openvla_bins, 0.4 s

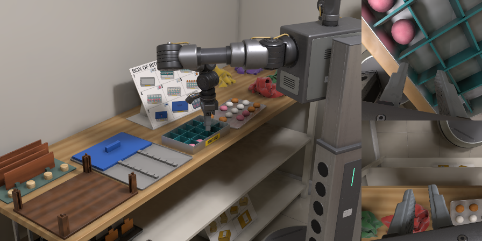R 683 -349 2439, 0 91 41, -42 37 -83, 20. L 114 23 2203, 0 91 41, -13 -41 90, 37. Camera 991, -1 -91 -41

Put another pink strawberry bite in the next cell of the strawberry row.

128 128 128 128 128 128 46 174 104 183 128 128 128 86
